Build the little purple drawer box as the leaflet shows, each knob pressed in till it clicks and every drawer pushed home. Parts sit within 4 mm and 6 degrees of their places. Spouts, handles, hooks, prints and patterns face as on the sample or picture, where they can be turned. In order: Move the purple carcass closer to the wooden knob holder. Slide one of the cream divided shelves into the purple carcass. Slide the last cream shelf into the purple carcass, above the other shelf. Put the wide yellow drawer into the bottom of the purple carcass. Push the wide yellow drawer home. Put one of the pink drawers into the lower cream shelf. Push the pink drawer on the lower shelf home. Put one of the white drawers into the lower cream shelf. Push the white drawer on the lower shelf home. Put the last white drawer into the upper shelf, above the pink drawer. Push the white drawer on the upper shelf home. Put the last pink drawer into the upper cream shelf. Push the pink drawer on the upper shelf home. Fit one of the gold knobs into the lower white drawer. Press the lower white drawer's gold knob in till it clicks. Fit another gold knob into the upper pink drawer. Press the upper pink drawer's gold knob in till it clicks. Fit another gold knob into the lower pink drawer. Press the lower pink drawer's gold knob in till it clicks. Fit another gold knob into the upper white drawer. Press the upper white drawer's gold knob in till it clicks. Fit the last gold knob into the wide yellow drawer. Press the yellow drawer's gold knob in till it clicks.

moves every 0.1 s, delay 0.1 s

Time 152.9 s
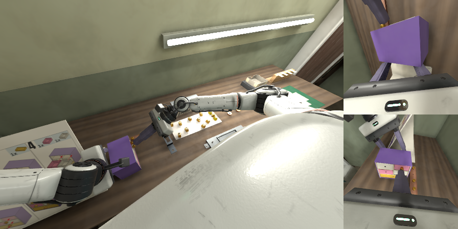C550 R462623308424554464457500590000e586572322 L437631293476585546538552424070e397527243

R503498499
R507498502
R508499503
R507500503
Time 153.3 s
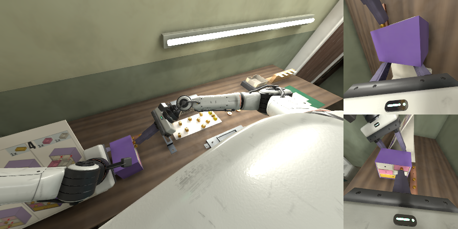C550 R465622309423553464457500590000e589572321 L439631294478585547536552423070e398527245

hold
hold
hold
R505497503501499500500
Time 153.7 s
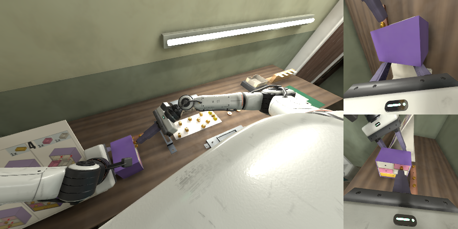C550 R466622310423553464457500590000e590572320 L440631294478585547536552423070e398527245

R509494505504497501500
R507494507514493504500
R503496508523489507500
R499499508527486509500 L500502500
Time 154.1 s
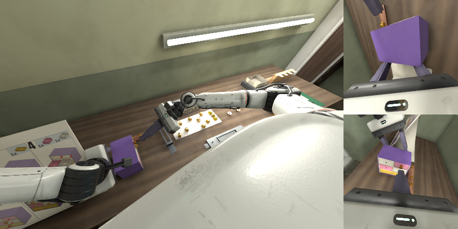C550 R469620312424556467448479583000e592569320 L440631294478585547536552423070e398527245

R497501507528485509500 L500503500
R496502506528485509500e499497502 L500504500
R495501506528486508500 L500505500
R495502506529486507500 L500507500
